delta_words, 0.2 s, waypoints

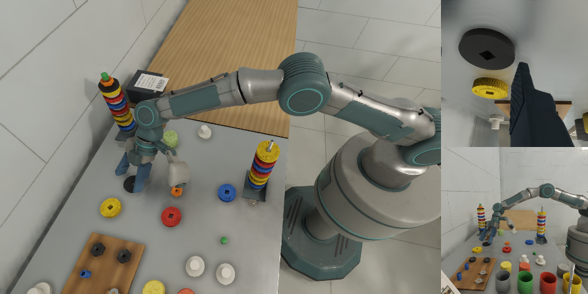R -229 686 301, -28 82 -50, 79 -9 -60, 72. Camera 714, 3 83 55, 100 -4 0

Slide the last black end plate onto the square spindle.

R left 4 down 9 near 1 tipaway 0
